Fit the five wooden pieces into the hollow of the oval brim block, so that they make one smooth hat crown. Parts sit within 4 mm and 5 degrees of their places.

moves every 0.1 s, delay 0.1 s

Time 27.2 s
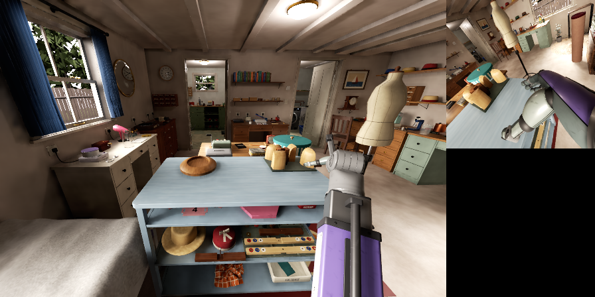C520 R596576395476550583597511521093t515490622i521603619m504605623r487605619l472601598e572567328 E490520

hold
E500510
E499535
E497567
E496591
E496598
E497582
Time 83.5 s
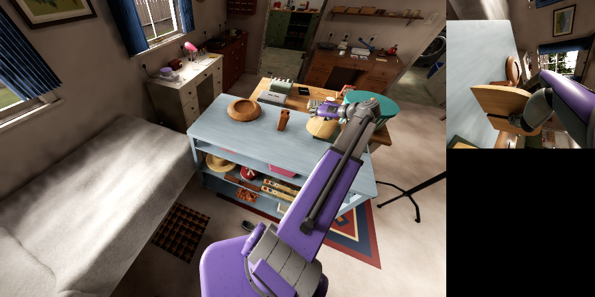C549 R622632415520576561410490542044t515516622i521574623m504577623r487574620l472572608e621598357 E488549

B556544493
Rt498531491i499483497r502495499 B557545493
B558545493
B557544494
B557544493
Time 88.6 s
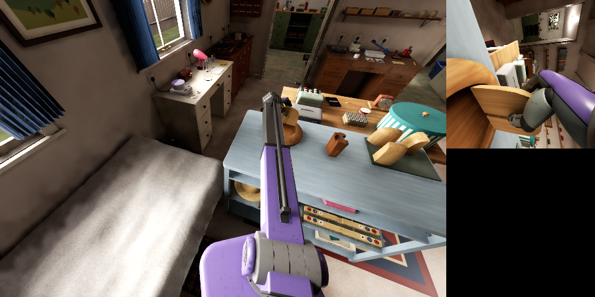C549 R601662467567573488528491596044t515516622i520574623m504577623r488575619l472572608e557625421 E488549

R500513501
R499509502
R499505502
hold
hold
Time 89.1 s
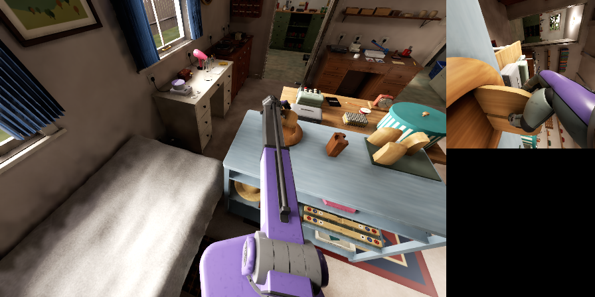C549 R601666467567573488527491596046t515515622i521575623m504577623r487575620l472572608e557628421 E488549

R499501501t500524494i500487498m501493498r500497500
Rt500508499i500496500m500498500r500499500
Rt500499500i500501500m500501500r500501500
Rl500501500
Ri500501500m500501500r500501500l500502500
Rt500500499i500501500m500501500r500501500l500502500
Rt500498500i500503500m500503500r500503500l500503500
Rt500495500i500507500m500506500r500506500l500508499
Ri500507500r500506500l500511498
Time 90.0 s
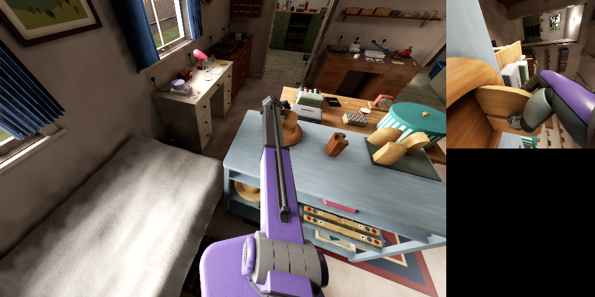C549 R601666467567573488527491596051t515513622i521578623m504580623r487578620l472575608e557628422 E488549

Rt500499500m500502500
R498499500t500502500
R495490501r500501500
R492480502
R489473503
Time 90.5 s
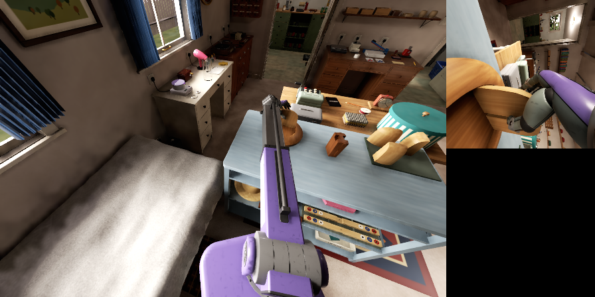C549 R600663468567573488527491596057t515511622i521583623m504583623r487583620l472585606e556625422 E488549

R488471503
R488471503
R488471503
R489473503
R490476502
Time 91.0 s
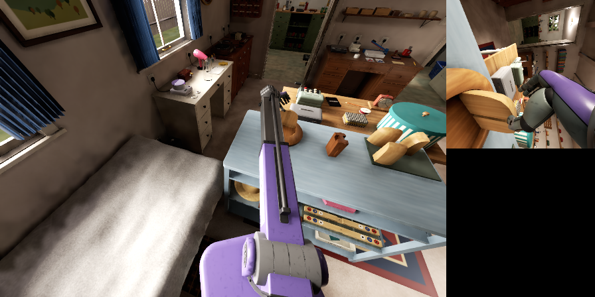C549 R595648469567573488527491596057t515512622i521583623m504583623r487583620l472585606e552612423 E488549

R493486501
R496494501
hold
hold
hold
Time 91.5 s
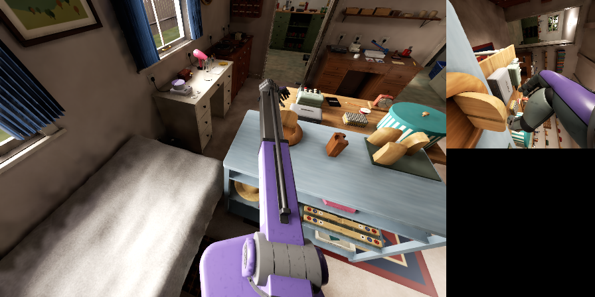C549 R593643469567573488527491596057t515512622i521584623m504583623r487583620l472585606e550608423 E488549

B498499500
B492495500
B484489500
B475483500
B466477500
B459472500
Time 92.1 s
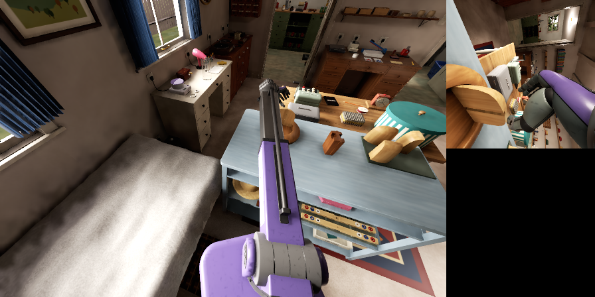C549 R593643469567573487527491596057t515512622i521584623m504583623r487583620l472585606e552609421 E488549

B453468500
B448466499
B445463499
B443462500
B442461500
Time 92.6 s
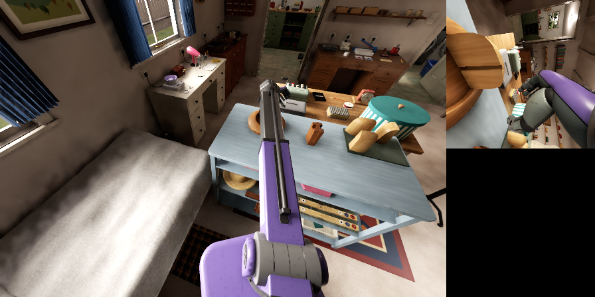C549 R594643469567573488527491596057t515512622i521584623m504583623r487583620l472585606e555608420 E488549

B443461500
B444462500
R501499499 B448465500
B453469499
B459472499
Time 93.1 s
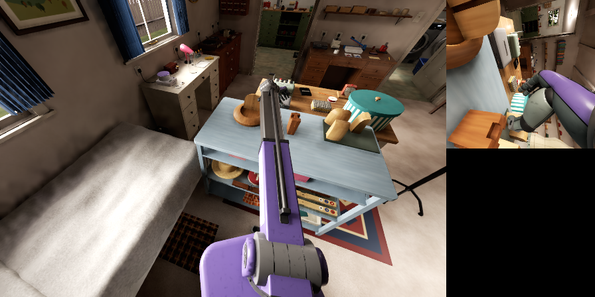C549 R594643469567573488527491596057t515512622i521584623m504583623r487583620l472585606e554608421 E488549

B466477500
B474482500
B482488500
B491494500
B497495500
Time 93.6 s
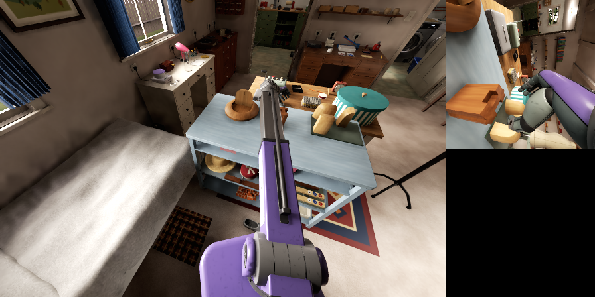C549 R594643469567573488527491596057t515512622i521584623m504583623r487583620l472585606e552608423 E488549

B497488500
B493476500
B488463500
B485454500
B483446500
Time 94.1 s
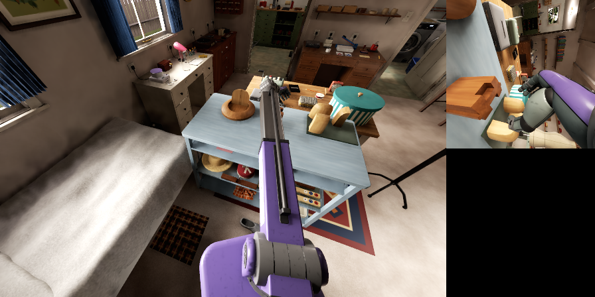C549 R595643469567573488527491596057t515512622i521584623m504583623r487583620l472585606e556608422 E488549

B482441500
B481437500
B480436499
B481438499
B482441500
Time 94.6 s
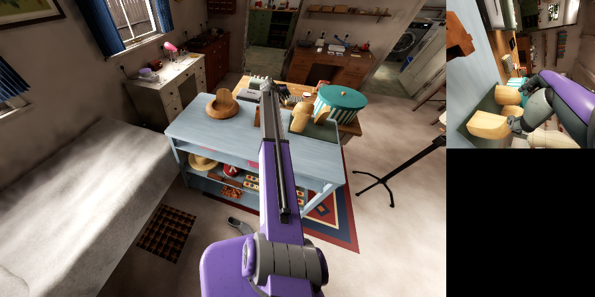C549 R594643469567573488527491596057t515512622i521584623m504583623r487583620l472585606e556608422 E488549

B484447500
B485455500
B488464500
B492475500
B496487500
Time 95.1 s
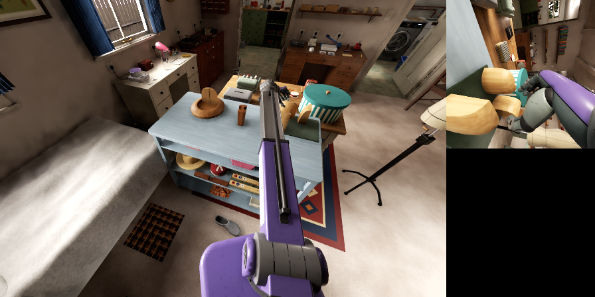C549 R594643469567573488527491596057t515512622i521584623m504583623r487583620l472585606e553608423 E488549

hold
hold
hold
hold
R504498495502500511500t500497500i500502500m500503500r500503500l500502499
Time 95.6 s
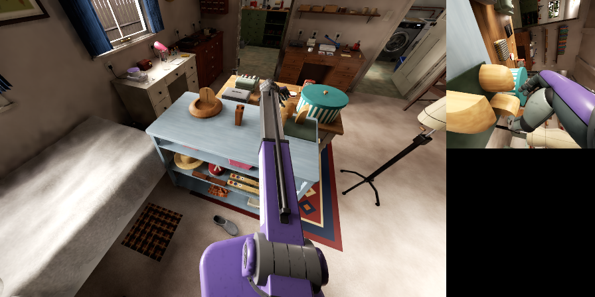C549 R594643469567573488527491596057t515512622i521584623m504583623r487583620l472585606e553608423 E488549

R507496492504500523500i500503500
R510494489505500529500l500502499
R510495489505500530500
R510497490505501530500
R511497490505501530500
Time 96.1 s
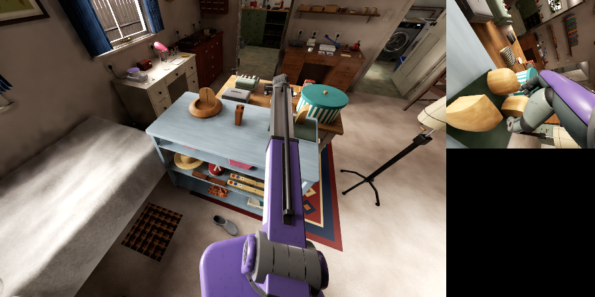C549 R596643465532594493530497595062t515509622i521587623m504586623r487586620l472587605e572598416 E488549

R511497490505500530500
R511497489505500530500
R510498489505501530500
R510499489505501530500
R511500489505500530500
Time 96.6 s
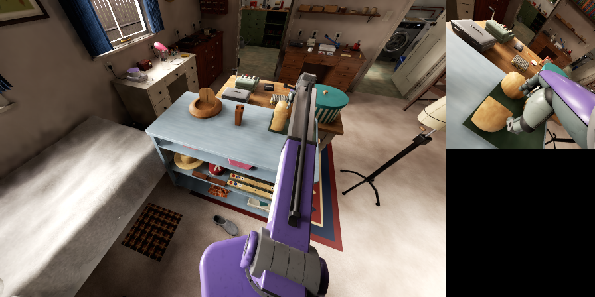C549 R599642461481598502531504595063t515509622i521587623m504586623r487586620l472587605e597597409 E488549

R510500490505500530500
R510501490505501529500
R509501491504501526500
R506501494503500516500
R502499497501500507500
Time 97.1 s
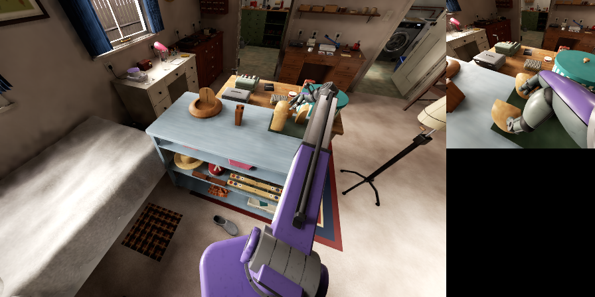C549 R602642457438578510528510595063t515509622i521587623m504586623r487586620l472587605e617606403 E488549

hold
hold
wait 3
R500499498
hold
hold
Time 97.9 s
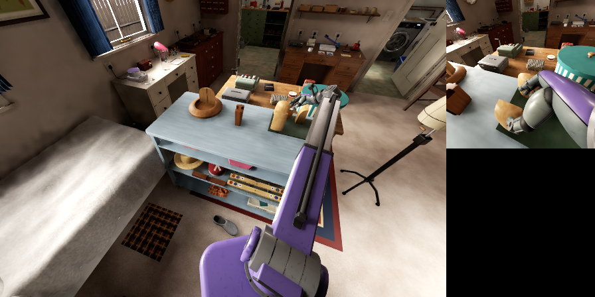C549 R603642456435576510528511596063t515509622i521587623m504586623r487586620l472587605e617606402 E488549

hold
R495509500
R491520501
R489526501
R489525501
R490525500
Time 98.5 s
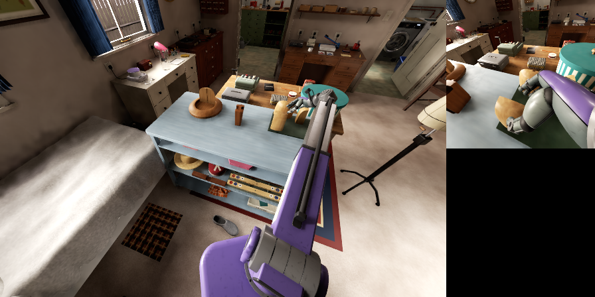C549 R599652457435576510527511596063t515509622i521587623m504586623r487586620l472587605e614614403 E488549

R490524500
R491524501
R490524501
R490524501
R491522500
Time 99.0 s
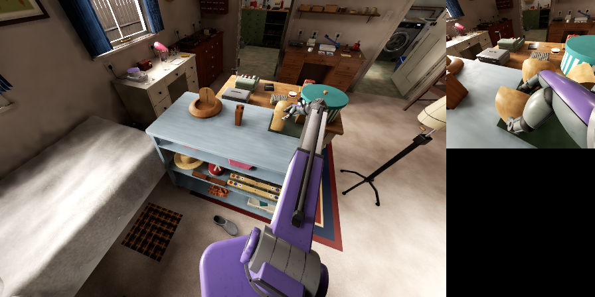C549 R594663458435576510527511596063t515509622i521587623m504586623r487586620l472587605e609626403 E488549

R495512500
R498504499
hold
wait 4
R500498499
hold
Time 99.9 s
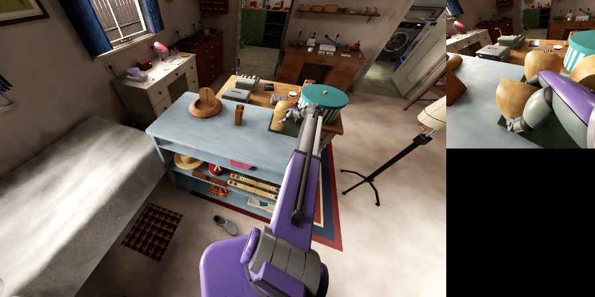C549 R593668458435576510528511596063t515509622i521587623m504586623r487586620l472587605e608628403 E488549

hold
hold
Rt500504500i500499500m500496500r500497500l500497501
Rt500506500i500497500m500495500r500495500l500496501
Rm500495500l500496501
Ri500497500m500494500r500495500l500496501
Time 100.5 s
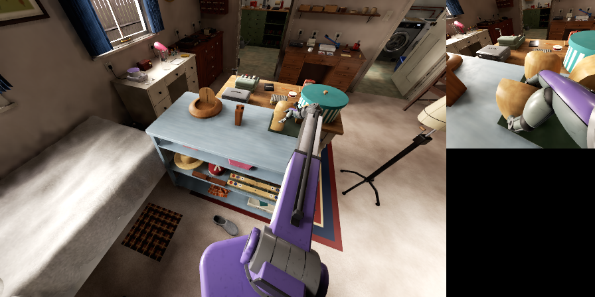C549 R593668458435576510528511596054t515514622i521584623m504582623r487582620l472584606e608628403 E488549

Ri500497500m500494500r500495500l500499500
Rm500494500r500495500l500498500
R500499499t500502500i500497500m500500499r500495500
Rt500498500r500495500l500501500
Ri500498500r500499500l500498501
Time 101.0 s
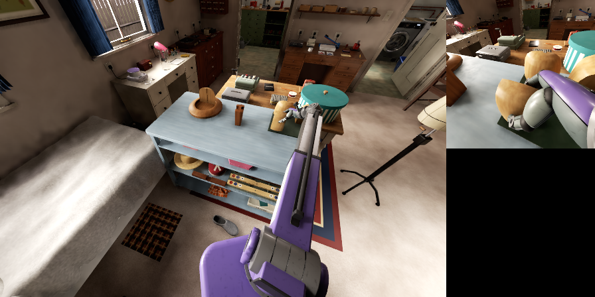C549 R593668458435576510528511596051t515513622i520580623m504579623r487576620l472582606e608628403 E488549

Ri500497500l500494501
Rl500498500
Rl500497500
Ri501496500l500496501
Ri501494500l500492501
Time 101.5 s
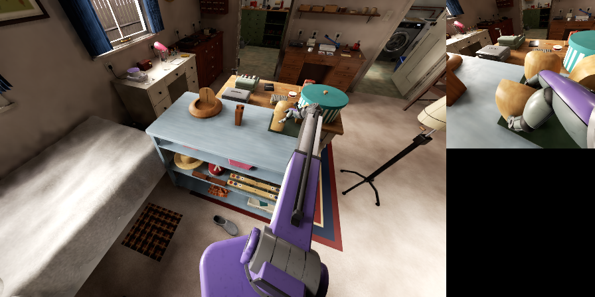C549 R593668458435576510528511596051t515512622i521577623m504579622r487576620l472576607e608628403 E488549

Ri500493500l500490501
Rt500508499i500496499m500499500r500498500l500499500
Rt501518497i499492499m500496500r500497499l500503500
Rt502528494i500488498m500494499r500496499l501503500
R500491499i499485498r500496499l501500500
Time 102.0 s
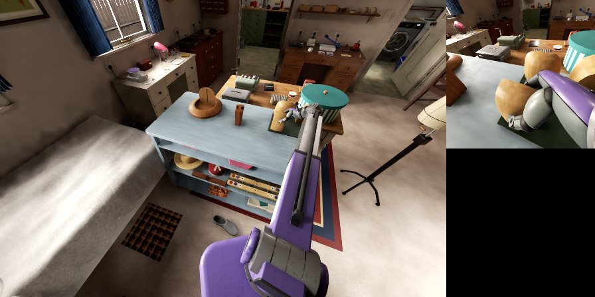C549 R593668458435576510528511596046t516515622i521575623m504576622r487575619l472573608e608628403 E488549

R500476499t501526494i500482497m500494499l501500500
R500461499i500481497l500501500
R500450499
R500446498
R500445498
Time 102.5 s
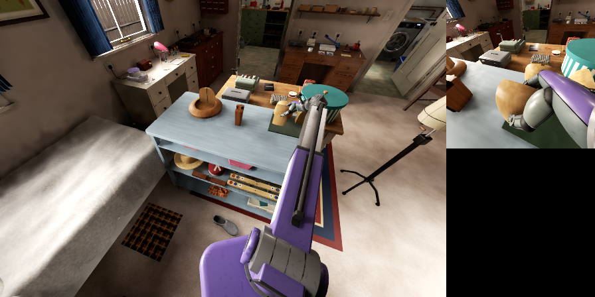C549 R593650458436576510528511595045t515515622i521575623m504576623r487575619l473574608e608612403 E488549

R500449498
R500453499
R500465499
R500482499
hold
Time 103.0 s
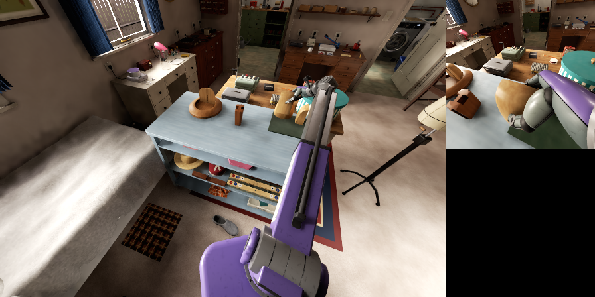C549 R593631458436576510528511595045t515515622i521575623m504576623r487575619l473574608e608596403 E488549

hold
hold
B500501500
B502507500
B506519500
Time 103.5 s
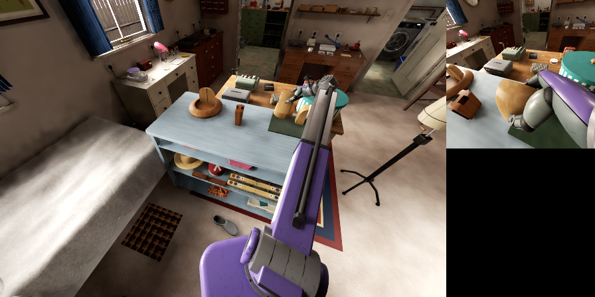C549 R593631458435576510527511596045t515515622i521575623m504576623r487575619l473574608e608596403 E488549

B511534500
B515546501
B518553501
B519557501
B520560500
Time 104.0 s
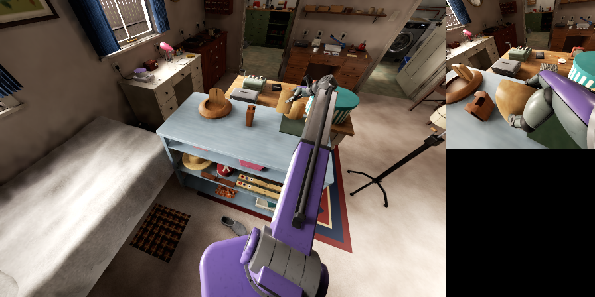C549 R593631458435576510528511596045t515515622i521575623m504576623r487575619l473574608e608596403 E488549

B518556500
B516549501
B513540501
B509527500
B504513500
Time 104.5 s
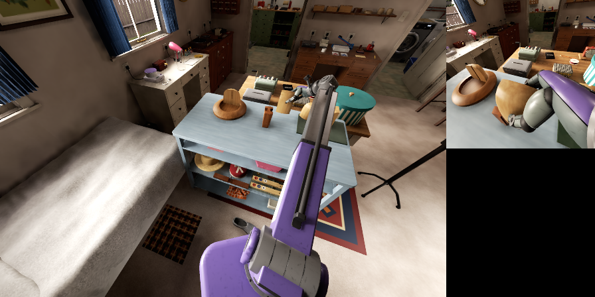C549 R593631458436576510528511596045t515515622i521575623m504576623r487575619l473574608e610596403 E488549

B504506500
B509508500
B517516500
Rt503526493i499482497r501496500 B524525500
B531532500
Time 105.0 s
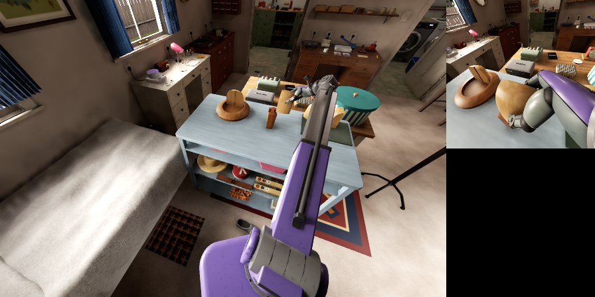C549 R592631458435576510527511596045t515515622i521575623m504576623r487575619l473574608e608596403 E488549

B537538501
R499499500 B542542501
B545545500
B548548500
B548549501
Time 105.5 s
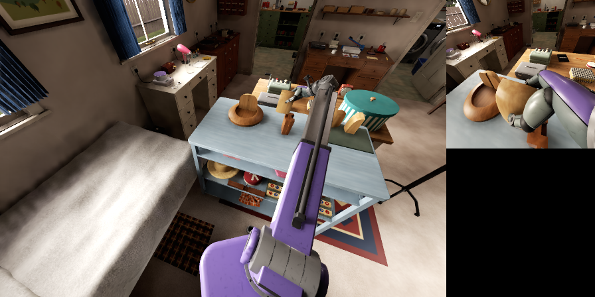C549 R593631458435576510527511596045t516516622i521575623m504576623r488575620l473574608e608596403 E488549

B548549501
B548549500
B544545500
B540541501
B535535501
